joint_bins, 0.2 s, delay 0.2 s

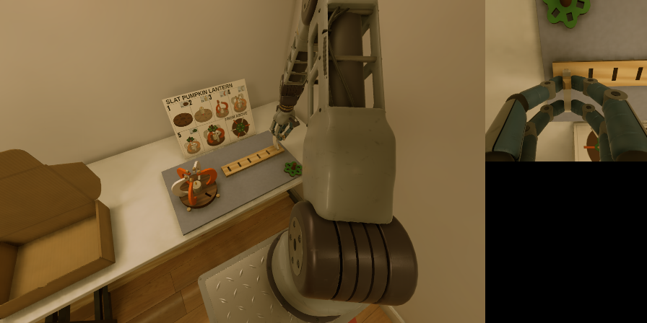R joints 31 53 96 0 31 -123, 690 -306 131, 0 0 -100, -4 100 0, 3, tips 18 -8 146, 18 11 146, -18 11 146, -18 -8 146. Torso joints 559. Base. Head -27 51. Camera 182 155 746, 56 -29 -78, -45 -89 0

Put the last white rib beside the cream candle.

128 124 129 128 130 128 0 128 128 128 128 128 128 128 128 128 128 128 128 128 128 128 128 128 128
